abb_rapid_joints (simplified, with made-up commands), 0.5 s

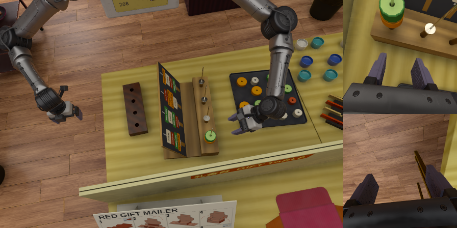R joints 5 61 -24 112 56 -86 31, 377 -413 88, 0 0 -100, 0 100 0, 94. L joints 54 51 -71 74 115 -64 95, 554 300 121, 0 -67 -74, -100 1 0, 51. Torso joints 434. Base. Camera 877 36 1047, -41 1 -91, 15 99 -5
T_ROB_R: MoveAbsJ [4.8,60.9,-23.7,111.9,56.4,-85.8,30.6], v10, fine, tool0;
T_ROB_R: g_MoveTo 94.0;
T_ROB_L: MoveAbsJ [53.7,50.8,-70.9,74.2,114.6,-64.1,95.4], v10, fine, tool0;
T_ROB_L: g_MoveTo 50.9;
Set_torso [433.7];
Set_base [0.0,0.0,0.0];

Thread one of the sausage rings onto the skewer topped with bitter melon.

T_ROB_R: MoveAbsJ [4.9,61.1,-23.6,112.0,56.6,-86.0,30.6], v10, fine, tool0;
T_ROB_L: MoveAbsJ [48.6,55.7,-71.7,66.7,119.7,-72.6,73.4], v300, fine, tool0;
T_ROB_L: g_MoveTo 42.8;
Set_torso [432.1];
Set_base [0.2,0.1,0.0];
